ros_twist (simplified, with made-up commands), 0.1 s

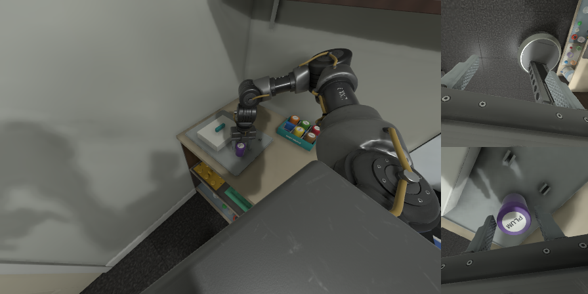R 451 -396 66, 0 0 -100, -48 -88 0, 64. L 305 391 368, 0 0 -100, 0 -100 0, 110. Base. Head -34 50. Camera 114 -44 631, 53 -36 -77, -56 -83 0

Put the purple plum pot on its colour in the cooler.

right_twist: {linear: {x: 0.000, y: 0.000, z: 0.000}, angular: {x: 0.00, y: 0.00, z: 0.00}}
right_gripper: {position: 0.045}
left_twist: {linear: {x: 0.000, y: 0.000, z: 0.000}, angular: {x: 0.00, y: 0.00, z: 0.00}}
left_gripper: {position: 0.110}
cmd_vel: {linear: {x: 0.000, y: 0.000}, angular: {z: 0.00}}
head: {pan: 0.00, tilt: 0.00}
